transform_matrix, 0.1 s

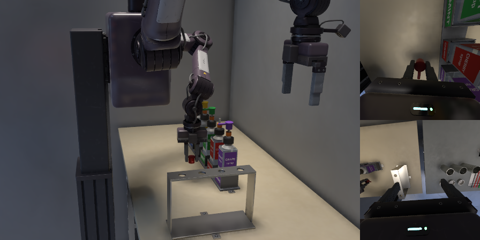R 376 -401 449, 0 0 -100, 0 -100 0, 110. L 254 102 86, 0 -1 -100, 99 -16 0, 27. Base. Camera -83 -1129 634, 22 93 -29, 97 -23 1
right matrix: 1.000 0.000 -0.002 0.376 0.000 -1.000 0.003 -0.401 -0.002 -0.003 -1.000 0.449; gripper: 0.110
left matrix: 0.157 0.988 0.001 0.254 0.988 -0.157 -0.007 0.102 -0.007 0.003 -1.000 0.086; gripper: 0.027
base: 0.000 0.000 0.000

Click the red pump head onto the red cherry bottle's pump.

right matrix: 1.000 0.000 -0.001 0.376 0.000 -1.000 0.003 -0.401 -0.001 -0.003 -1.000 0.450
left matrix: 0.438 0.899 -0.002 0.258 0.899 -0.438 -0.007 0.102 -0.007 0.001 -1.000 0.140; gripper: 0.000
